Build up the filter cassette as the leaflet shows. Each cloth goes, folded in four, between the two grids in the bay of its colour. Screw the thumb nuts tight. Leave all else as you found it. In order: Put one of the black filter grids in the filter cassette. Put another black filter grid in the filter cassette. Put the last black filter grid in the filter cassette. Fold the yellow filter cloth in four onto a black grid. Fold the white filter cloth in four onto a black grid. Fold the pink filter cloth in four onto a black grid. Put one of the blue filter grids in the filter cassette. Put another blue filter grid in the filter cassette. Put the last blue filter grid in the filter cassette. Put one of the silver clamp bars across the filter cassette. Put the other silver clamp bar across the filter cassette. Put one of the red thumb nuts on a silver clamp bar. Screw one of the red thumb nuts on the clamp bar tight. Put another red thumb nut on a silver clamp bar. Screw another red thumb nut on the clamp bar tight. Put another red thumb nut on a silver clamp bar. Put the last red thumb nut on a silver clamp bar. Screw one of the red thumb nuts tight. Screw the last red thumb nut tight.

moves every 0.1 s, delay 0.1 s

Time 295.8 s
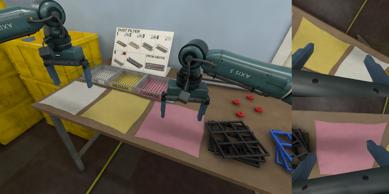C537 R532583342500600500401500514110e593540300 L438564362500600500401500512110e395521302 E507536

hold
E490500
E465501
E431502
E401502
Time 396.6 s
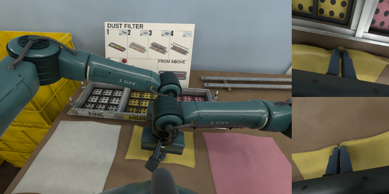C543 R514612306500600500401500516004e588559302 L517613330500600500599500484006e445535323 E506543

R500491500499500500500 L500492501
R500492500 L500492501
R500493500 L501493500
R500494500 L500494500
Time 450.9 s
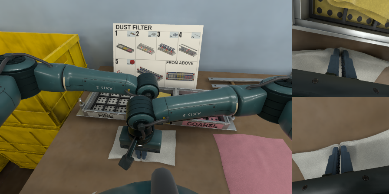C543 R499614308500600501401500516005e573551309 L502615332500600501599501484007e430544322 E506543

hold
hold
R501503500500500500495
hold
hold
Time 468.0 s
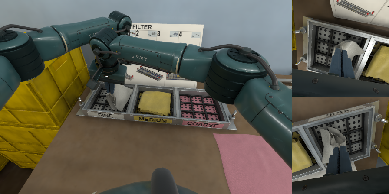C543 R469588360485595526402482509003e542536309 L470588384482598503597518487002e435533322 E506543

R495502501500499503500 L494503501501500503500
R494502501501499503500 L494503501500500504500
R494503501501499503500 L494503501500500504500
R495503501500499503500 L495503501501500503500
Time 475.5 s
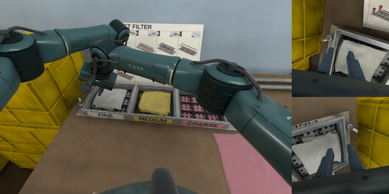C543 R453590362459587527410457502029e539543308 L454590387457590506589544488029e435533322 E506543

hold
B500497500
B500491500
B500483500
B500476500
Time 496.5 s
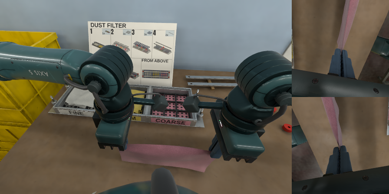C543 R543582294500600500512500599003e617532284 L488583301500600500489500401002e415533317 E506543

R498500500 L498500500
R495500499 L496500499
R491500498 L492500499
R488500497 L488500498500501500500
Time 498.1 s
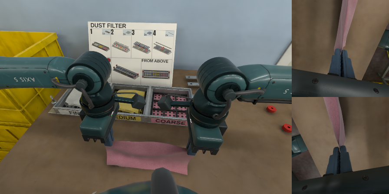C543 R532589300499600492512508599003e606537294 L477590308499600492487492401002e402539311 E506543

R501509514496500501500 L502509514496500501500
R502510514497500500500 L502509513496500501500
R501510513497500500500 L501509513497500500500
R501510513497500501500 L501510513497500500500
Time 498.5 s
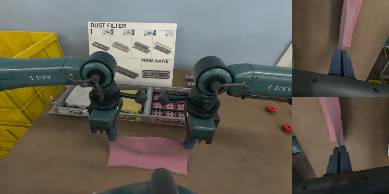C543 R532592306498599487512513598003e606539295 L478593313498599487487487402002e404541311 E506543

R501510512497500501500 L502511512497500500500
R501511512497500500500 L502510512496500500500
R501511512496500500500 L501510512496500500500
R501511512496500500500 L501511512496500501500
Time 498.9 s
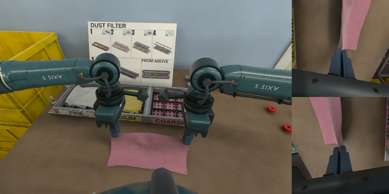C543 R533597311497598482512519598003e604542296 L478598319498598481488481403002e406544313 E506543

R501511512497500501500 L502511512497500501500
R501511512497500501500 L502510512497500500500
R501511512496500500500 L502510512496500500500
R501511512496500500500 L502511512496500500500
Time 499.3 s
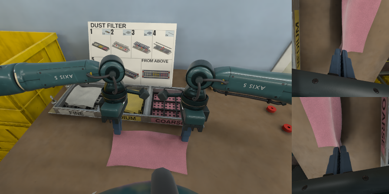C543 R533601316496597477512523596003e603544297 L479602323497597477487477404002e408545314 E506543

R501511512496500500500 L501511511496500501500
R501511511496500501500 L501511511496500501500
R501511511497500501500 L501511511496500500500
R501511511497500500500 L501511511497500500500
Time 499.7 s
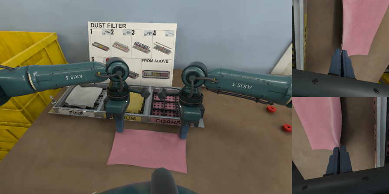C543 R534606321496595470512530595003e599548299 L479607329496595470488470405002e413549315 E506543

R501509509497500500500 L501509509498500500500
R501507507 L501507507498500500500
R501505505499500500500 L501505505
R500503503 L501503503499500500500
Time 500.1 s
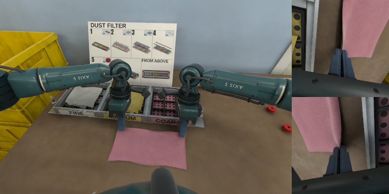C543 R534610325495594467511534593003e597550300 L480611332496594467488466407002e415550316 E506543

L500501502
R500501501500500500500
hold
R500500500 L500500500
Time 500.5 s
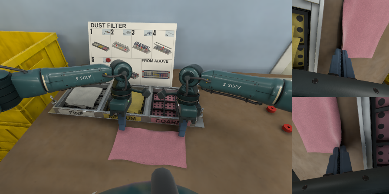C543 R534611326495594466512534593003e596550300 L480612333496594466488466407002e416551316 E506543

hold
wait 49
R500500500500500500504 L500500500500500500510
L500500500500500500505
R500500500500500500506 L500500500500500500504
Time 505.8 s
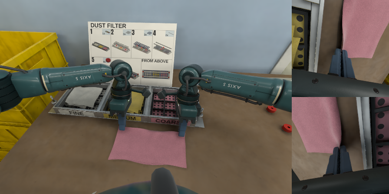C543 R534610326495594466511534593004e596550300 L480612333496594466488466407009e416551316 E506543

R500499501 L500499501
R500499502500500500506 L500499502500500500507
R500499502 L500499502
R500499502500500500505 L500499502500500500505
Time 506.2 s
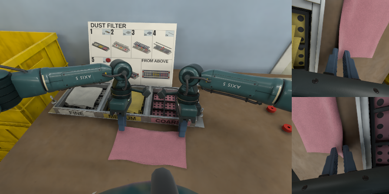C543 R534610326495594466511534593015e596550300 L480611333496594466488466407015e416550317 E506543

R500498503 L501498503
R500498505501500500504 L501498504501500500504
R501498504502500500500 L501498504
R501498503 L500498503502500500500
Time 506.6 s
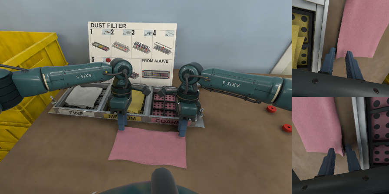C543 R535610327496594466511534593024e596549300 L480611334496594466488466407024e416550317 E506543

R500497502502500500500 L500497502502500500500
R500496501502500500505 L500496501502500500504
R500495500502500499500 L500495501502500500500
R500494501502500499500 L500494501503500500500
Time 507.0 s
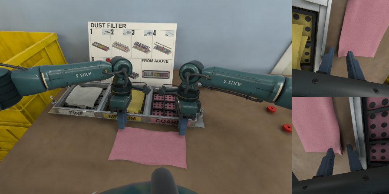C543 R535608328496595470512531594029e597548300 L480609335496595469488469406028e416549317 E506543

R500494501502500500500e502491500 L500494501
R500493501502500500503e503492499 L500493500502500499504
R500492500502500500500 L500492500502500499500
R500491500502500500500 L500492500502500500500
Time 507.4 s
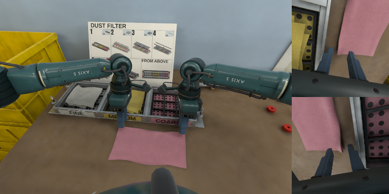C543 R535606329496596472512528595032e597546300 L480607335497596473488472405032e415547316 E506543

R501492500502500500500 L500492500502500500500
R501494500 L500493500
R500496501501500500500 L500495501501500500500
R500497501
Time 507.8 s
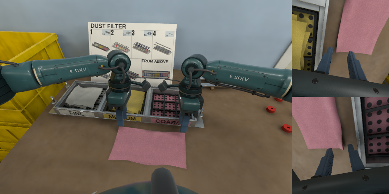C543 R535603329496597475512525596032e598545300 L480604336497597475487475404032e414546316 E506543

L500499500
hold
hold
hold
R500499499501501499503 L499500499501502500503
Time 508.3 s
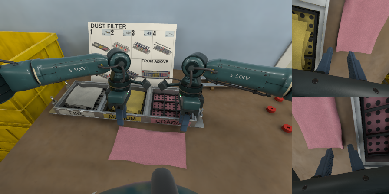C543 R535602329496597475512525596032e598544300 L480603336497597475488475404032e414546316 E506543

R500498499501503499500 L499499497502504499500
R501497500503505499500 L497497494503507499500
R502496500504508499500 L496496492504510498500
R503494500506510498500 L495495490505513498500
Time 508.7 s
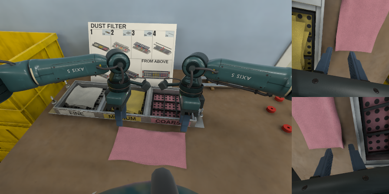C543 R535602328496597477516523596035e599544299 L479603334497597478482478404035e413546316 E506543

R503493500506511498504 L494494488506515497504
R503492499506512498500 L493493488506516497500
R503493499506512498500 L494494488506516497500
R503493499507512498500 L495494487507516497500
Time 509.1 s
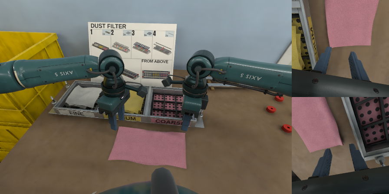C543 R536598328497599487534513593039e603541297 L477600329497599488459488410039e406544313 E506543

R503493500507511498503 L494494487507515497500e487493492
R503493499506510498500 L494494489505514498500
R503494499504509498500 L495495491504512498503
R502496500503507498500 L498497494503508499500
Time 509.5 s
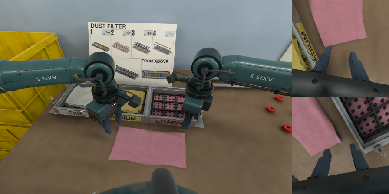C543 R538596328498600497548503588042e605539295 L474597324499600497440497420039e401542310 E506543

R501498500502504499500 L499498496502505499500
R501499500 L499499498
hold
hold
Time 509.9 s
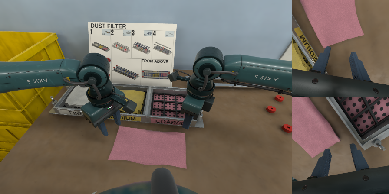C543 R538595328499600500553501585042e605538295 L474597323501600500435500424042e400541309 E506543

hold
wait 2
R499501500500502500500 L500500499500501500500
R498501500500504500500 L500500497500503500500
R495500500500506500500 L500501494500506500500
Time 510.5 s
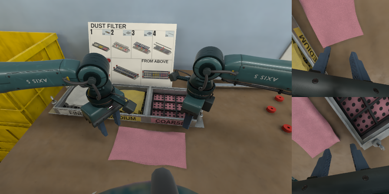C543 R538595328499600500555501584042e605538295 L474597322501600500434500425042e400541309 E506543

R493500500500509500500 L500501492500509500500
R491501501500513500500 L501501490500512500500
R489503501500516500500 L503501488500514500500
R488503501500517500500 L505502487500515500500
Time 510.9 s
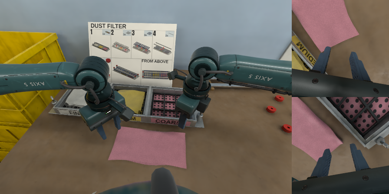C543 R534595328499600500569501573042e602539297 L474597318501600500422500437042e400542309 E506543

R487503501500518500500 L507502487500515500500
R486504501500518500500 L508503488500516500500
R485505501500518500500 L509503489500516500500
R485505501500518500500 L510504490500516500500
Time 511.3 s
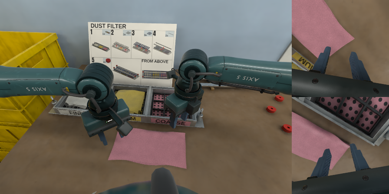C543 R528597329499600500585501552042e598540300 L478598313501600500410500457042e402543310 E506543

R484505501500518500500e485499508 L512504491500515500500
R483506501500517500500 L512504492500515500500
R483505501500517500500 L513504493500516500500
R483505501500518500500 L516505493500516500500
